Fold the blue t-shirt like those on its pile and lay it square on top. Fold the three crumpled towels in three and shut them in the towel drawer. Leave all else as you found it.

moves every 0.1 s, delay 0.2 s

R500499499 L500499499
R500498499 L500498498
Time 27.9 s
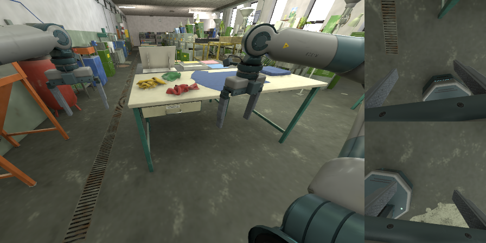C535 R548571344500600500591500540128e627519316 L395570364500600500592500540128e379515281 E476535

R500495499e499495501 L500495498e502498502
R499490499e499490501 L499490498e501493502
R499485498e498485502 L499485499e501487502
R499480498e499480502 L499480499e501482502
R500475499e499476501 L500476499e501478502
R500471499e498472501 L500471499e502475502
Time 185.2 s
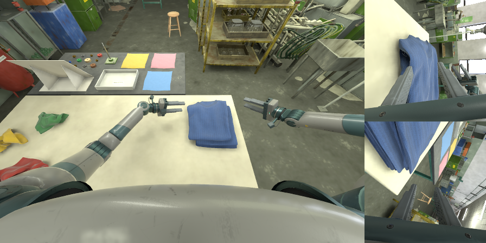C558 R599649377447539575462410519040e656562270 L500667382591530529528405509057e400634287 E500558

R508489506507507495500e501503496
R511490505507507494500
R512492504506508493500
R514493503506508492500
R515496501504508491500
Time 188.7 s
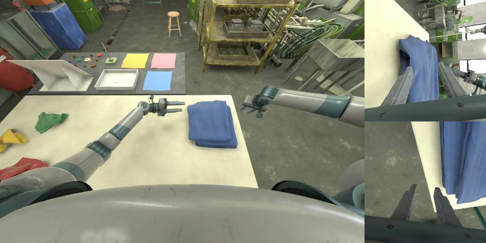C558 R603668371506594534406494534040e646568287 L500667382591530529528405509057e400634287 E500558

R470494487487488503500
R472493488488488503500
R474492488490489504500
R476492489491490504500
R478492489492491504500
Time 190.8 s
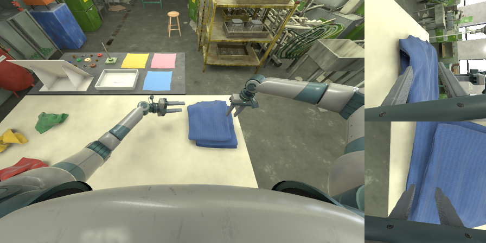C558 R578668362489599500401489501048e637569300 L500667382591530529528405509057e400634287 E500558

R499523499e492511505
R500520498
R500517499
R500514499
R499512499
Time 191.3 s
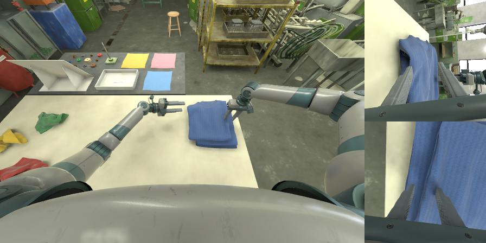C558 R578678361490599500401490501048e634574302 L500667382591530529528405509057e400634287 E500558

R499509499
R499506499
hold
hold
hold
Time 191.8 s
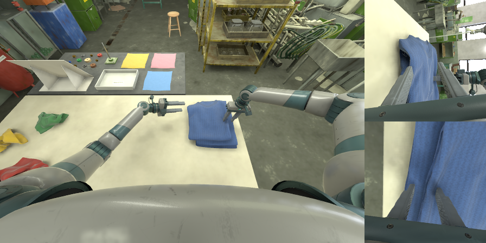C558 R578683362490599500401490501048e633576302 L500667382591530529528405509057e400634287 E500558

hold
R497500499500500501500
R495499499500500502494
R494499499500500503500
R493500499500500504488
R494500498500500505500
R494500498500500506492
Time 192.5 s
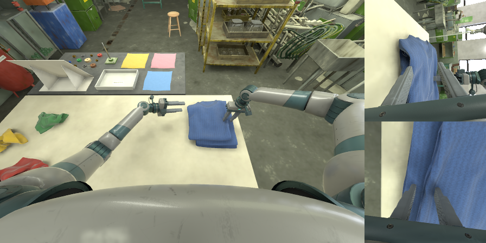C558 R577682362488599500401488501042e633577302 L500667382591530529528405509057e400634287 E500558

R494499498500500506500
R494499499500500506493
R494499499500500505500
R494499499500500504497
hold
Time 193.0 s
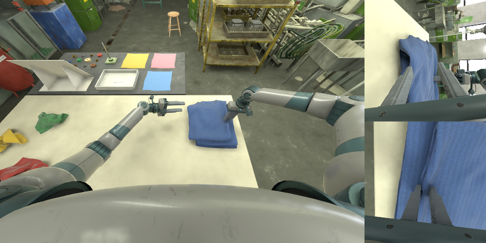C558 R575682362480598500402480501020e634578300 L500667382591530529528405509057e400634287 E500558

hold
hold
R498499498500500500491
hold
R500501498500500500497
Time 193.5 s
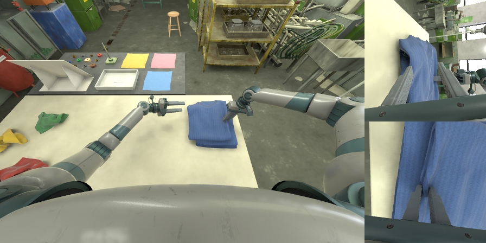C558 R574682362476597500403476501017e634578300 L500667382591530529528405509057e400634287 E500558

R500501499
hold
hold
hold
hold
R500498499500500502500
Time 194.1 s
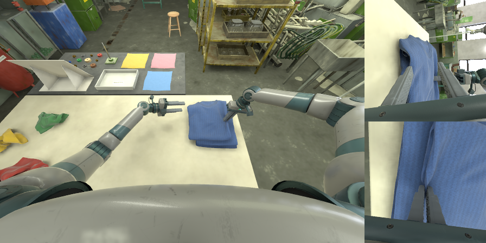C558 R574682362476597500403476501006e635578300 L500667382591530529528405509057e400634287 E500558

R500495498500500504500
R503493497500500506500
R506494496500500507500
R510496494500500508500
R512497493500500509500
R514498493500500509500
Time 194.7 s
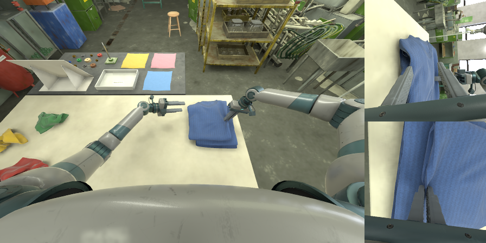C558 R574680361471596500404471501006e637578297 L500667382591530529528405509057e400634287 E500558

R514498493500500509500
R514498494500500508500
R514499494500500507500
R512499496501500505500
R509499496500500504500
